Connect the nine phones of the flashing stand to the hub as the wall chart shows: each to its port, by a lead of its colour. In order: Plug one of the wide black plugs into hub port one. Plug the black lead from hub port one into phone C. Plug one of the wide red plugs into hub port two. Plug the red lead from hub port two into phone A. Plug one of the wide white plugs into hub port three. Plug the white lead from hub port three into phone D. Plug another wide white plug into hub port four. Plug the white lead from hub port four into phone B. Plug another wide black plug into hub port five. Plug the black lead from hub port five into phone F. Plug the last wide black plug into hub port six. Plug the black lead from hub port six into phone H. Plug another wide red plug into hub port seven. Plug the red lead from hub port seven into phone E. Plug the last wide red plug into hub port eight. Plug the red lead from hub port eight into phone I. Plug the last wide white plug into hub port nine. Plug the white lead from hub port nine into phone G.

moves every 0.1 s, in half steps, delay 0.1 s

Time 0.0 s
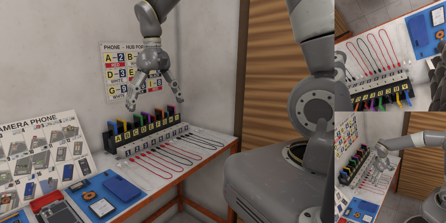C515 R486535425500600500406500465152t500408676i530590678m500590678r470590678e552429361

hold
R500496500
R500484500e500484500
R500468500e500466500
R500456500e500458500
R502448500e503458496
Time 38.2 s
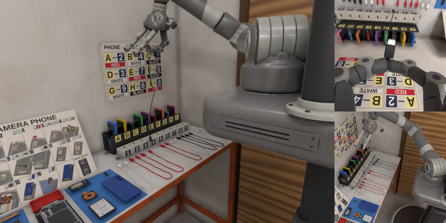C515 R483496493480596521429500430000t500486658i530627655m500504658r470627655e578486469

hold
hold
hold
hold
R501500498499502502500
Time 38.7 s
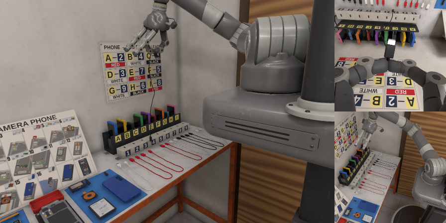C515 R483496493480596521429500430000t500486658i530627655m500504658r470627655e578486469

R503502499500508504500
R504506498499514506500
R505508496498520508500
R505510496498526511500
R506512494497530512500
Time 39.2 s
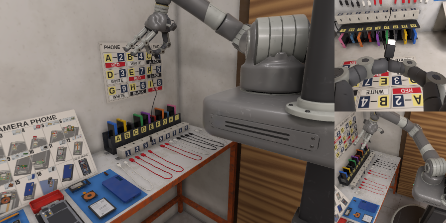C515 R484497492477595523420495440000t500486658i530627655m500504658r470627655e581487469

R508512495496530514500e521520496
R508512495496530514500e521522496
R507512497496530514500e522518499
R508514495496530514500
R508514495496530514500
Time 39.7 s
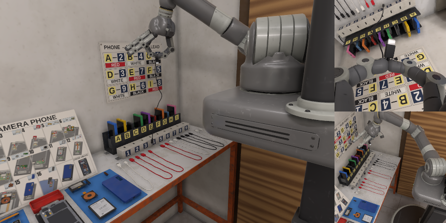C515 R486501491472592528408482466000t500486658i530627655m500504658r470627655e586492468

R507510497496528514500
R507512497495528516500
R508514495495528516500
R506512494495526513500
R505508496496520511500
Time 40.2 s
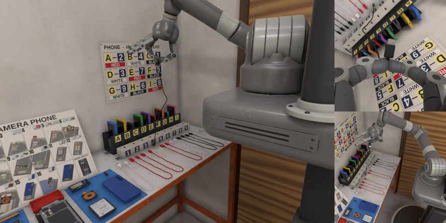C515 R488505490468589532406468495000t500486658i530627655m500504658r470627655e593495466

R504504498498514508500
R503504499499508506500e501514498
R500502500499504502500
hold
hold
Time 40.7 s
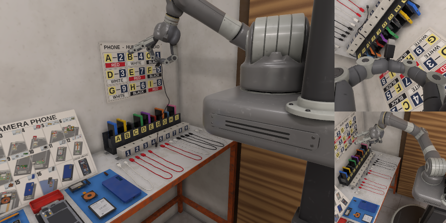C515 R488506490466588534407463505000t500486658i530627655m500504658r470627655e595497465

hold
hold
hold
Re510488499
Re519468492
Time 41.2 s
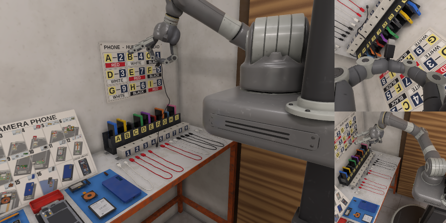C515 R488506490466588534407463505000t500486658i530627655m500504658r470627655e595497465

Re526450488
R501498498e530450485
Re529448483
Re526444480
Re524444479
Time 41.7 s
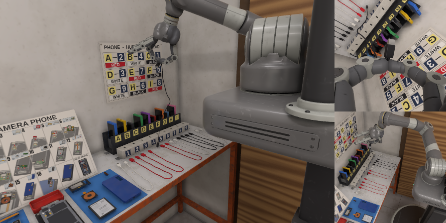C515 R488506490467588534407463505000t500486658i530627655m500504658r470627655e602484461

Re521442477
Re520442475
Re516440473
Re514442473
Re510442471
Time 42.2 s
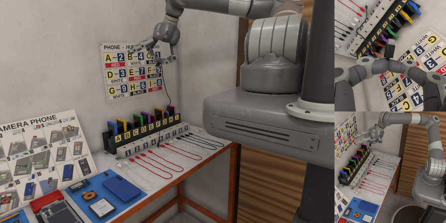C515 R488506490467588534407463505000t500486658i530627655m500504658r470627655e607467455

Re508440467
Re504438465
Re502442466
Re499444467
Re496444465
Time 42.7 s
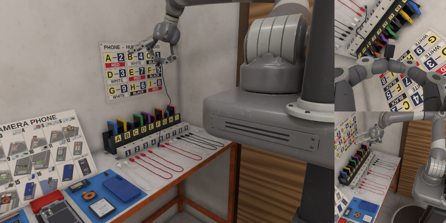C515 R488506490467588534407463505000t500486658i530627655m500504658r470627655e608450446

Re492444463
Re489444461
Re486448461
hold
Re498490492
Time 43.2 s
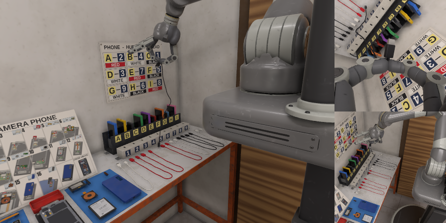C515 R488506490467588534407463505000t500486658i530627655m500504658r470627655e605434436

hold
hold
hold
hold
hold
R500508500502498501500e508512507
